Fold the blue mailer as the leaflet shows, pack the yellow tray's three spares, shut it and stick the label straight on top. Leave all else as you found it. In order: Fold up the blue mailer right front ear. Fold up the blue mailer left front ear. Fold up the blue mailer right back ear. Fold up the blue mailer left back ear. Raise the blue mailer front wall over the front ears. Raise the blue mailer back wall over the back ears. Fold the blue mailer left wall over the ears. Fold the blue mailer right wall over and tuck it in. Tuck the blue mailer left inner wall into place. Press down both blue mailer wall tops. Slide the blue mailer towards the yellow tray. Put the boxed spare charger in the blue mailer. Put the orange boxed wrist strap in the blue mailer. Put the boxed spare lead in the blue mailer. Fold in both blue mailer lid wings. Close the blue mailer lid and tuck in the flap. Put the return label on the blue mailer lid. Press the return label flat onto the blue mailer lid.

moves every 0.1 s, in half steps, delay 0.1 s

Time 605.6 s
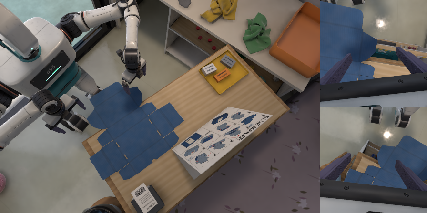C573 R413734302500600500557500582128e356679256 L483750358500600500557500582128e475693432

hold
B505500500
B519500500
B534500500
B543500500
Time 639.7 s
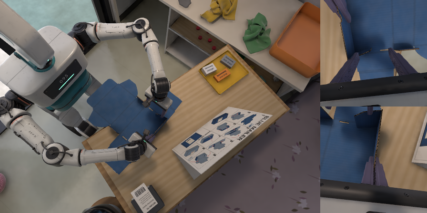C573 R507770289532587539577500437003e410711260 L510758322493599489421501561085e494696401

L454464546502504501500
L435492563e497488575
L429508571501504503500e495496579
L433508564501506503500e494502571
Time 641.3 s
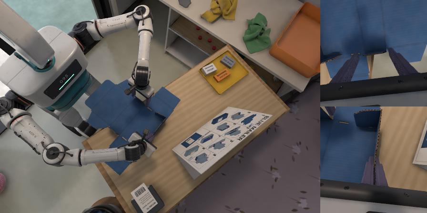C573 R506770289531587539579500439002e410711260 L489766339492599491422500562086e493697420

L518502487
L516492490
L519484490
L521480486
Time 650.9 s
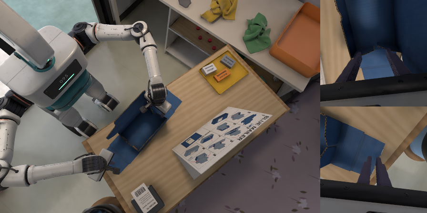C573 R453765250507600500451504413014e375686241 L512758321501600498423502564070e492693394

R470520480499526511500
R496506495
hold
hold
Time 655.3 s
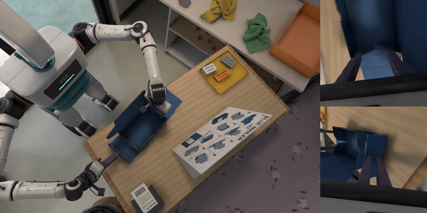C573 R462758265546571554454571446013e357704232 L512758321501600499423502564070e492693394

hold
hold
R489530483483490502500 L500522500
R478562468466482509500 L500524500
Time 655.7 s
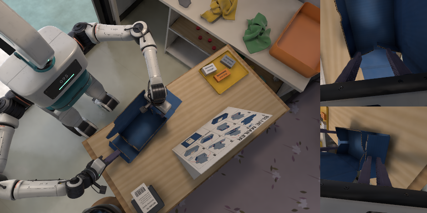C573 R463757266546571554454571446013e358703233 L512758321501600499423502564071e492693394

R478576473458484523500
R487572482457490531500 L500524500
R500548496471496521500
R510520507
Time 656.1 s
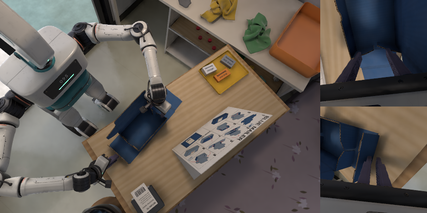C573 R459770261530589535453546424013e365699234 L512758321502600499423502564070e492693394

R511500513508500493500
R512488515522500484500
R515478519531506480500
R518474525536512483500
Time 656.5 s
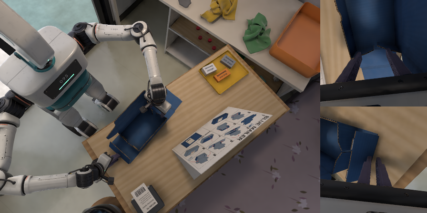C573 R461770262533587537455549425013e365701234 L512758321502600499423502564070e492693394

R521472529534514486500
R523476530529512492500e490512497
R525480531518508496500
R525488531
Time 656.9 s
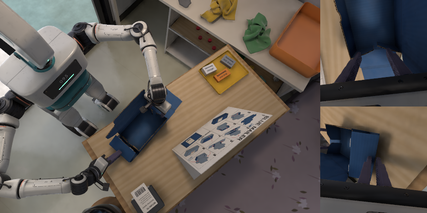C573 R464764267545573552454569443013e360706232 L512758321502600499423502564070e492693394

R517498523
R510508514
hold
hold
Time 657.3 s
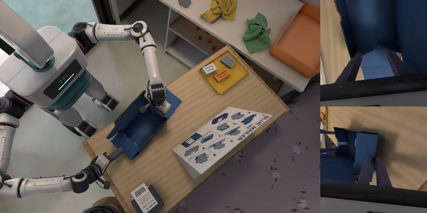C573 R467761270547570554455571446014e361705233 L512758321502600499423502564070e492693394

R517500523501500503526
R531488536
R535490541499498502500
R531500536
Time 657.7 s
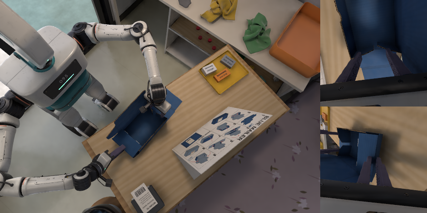C573 R470758273547570554454571447014e364703233 L512758321502600498423502564070e492693395

R529506535
R528506533498500504500
R520510522489500512500
R514516512478500520500
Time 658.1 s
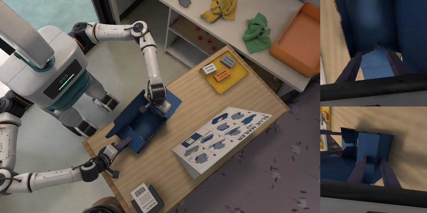C573 R476758281545571553454570445040e371702235 L512758321502600498423502564070e492693395

R510520507474500525500
R505524503472500524500
R504526502472500524500e556454543
R504526502471500525500
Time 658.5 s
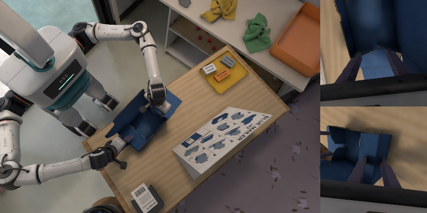C573 R477759282535584541446554436040e382692242 L512758321502600499423502564070e492693394

R503530499471502525500
R500534496474502525500
R496534491474500525500
R494534490472500524500
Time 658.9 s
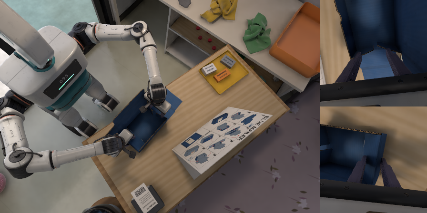C573 R477765283517597519437526427040e395685253 L512758321501600498423502564070e492693394

R493530487475500521500
R493524487480500517500
R494516490488500510500
hold
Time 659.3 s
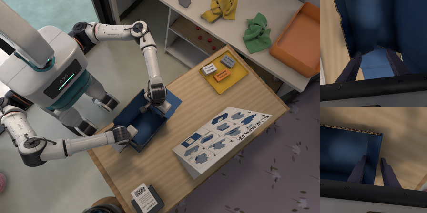C573 R476770281504600504435505424040e404684262 L512758321501600498423502564070e492693394

hold
hold
hold
R498508495500500504469
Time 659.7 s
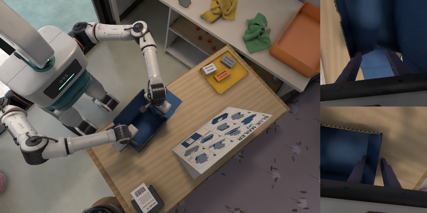C573 R476770281502600500435501424040e404684263 L512758321501600498423502564070e492693394

hold
hold
hold
hold
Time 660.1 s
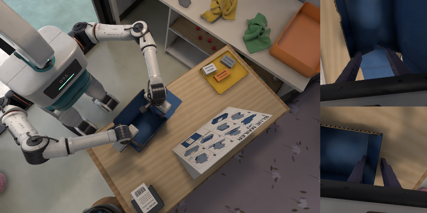C573 R476770281501600500436501424040e405685263 L512758321501600498423502564070e492693394

hold
R501506498500500500500
R503508499
R503512499
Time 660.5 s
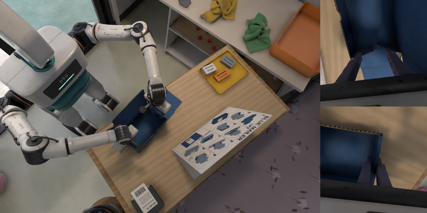C573 R475771280500600500435500424013e404684263 L511758321501600498423502564069e492693394

R503516499500500500496
R504520500
R504524500
R504526500
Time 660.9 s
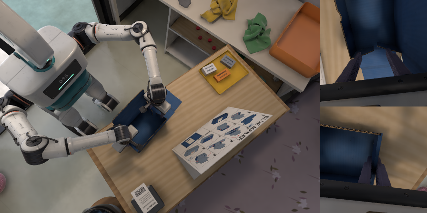C573 R475771280500600500435500424011e404685263 L511758321501600498423502564069e492693394

hold
hold
hold
hold
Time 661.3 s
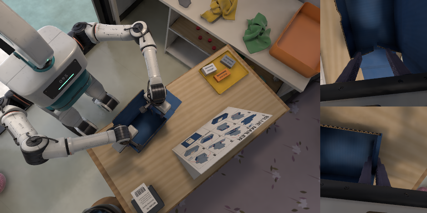C573 R475771280500600499435500424010e405685263 L511758321501600498423502564069e492693394

hold
hold
hold
hold
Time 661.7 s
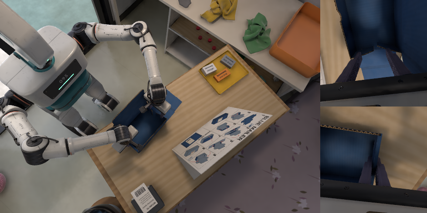C573 R475772280500600499435500424010e405685263 L511758321501600498423502564069e492693394

hold
hold
R504516505502500501495 L505520503501498498460
R504512505502500501495 L510496507501494498460
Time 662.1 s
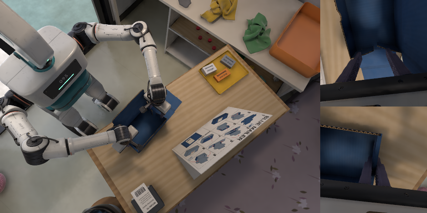C573 R475772279500600499435500424009e405685262 L511758321501600498423502564069e492693394

R504508505502498501495 L516470513500482500460
R502508501500494500500 L526458532500452500500
R499506497500490500500 L536466553500424500464
R498506495500492500500 L547482561500416500500
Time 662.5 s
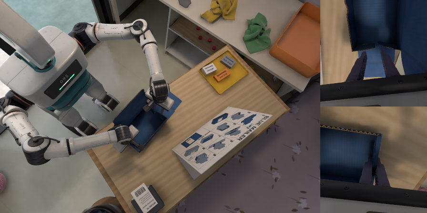C573 R475772280500600500437500423008e405685263 L515753324502600499413502549030e492691397

L553492559500420500500e499490536
L549504562502420501500e499494536
L544514566500420500500
L541524569500422500500
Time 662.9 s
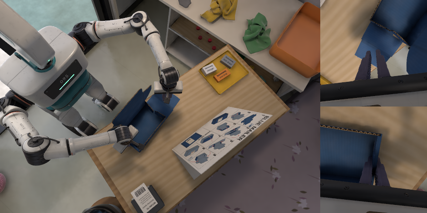C573 R475772280500600500439500421008e405686262 L525751338502600500401502488015e492689406

R500508500 L537528571500422500500
R500510500 L536530573502422501500
R500514500 L535526568502428501500
L522518541500456500500
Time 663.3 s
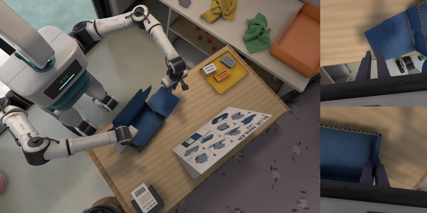C573 R475772279500600500439500421008e405686262 L533756354501600501425501434015e492692417

L507508513501484498500
hold
hold
L504540500
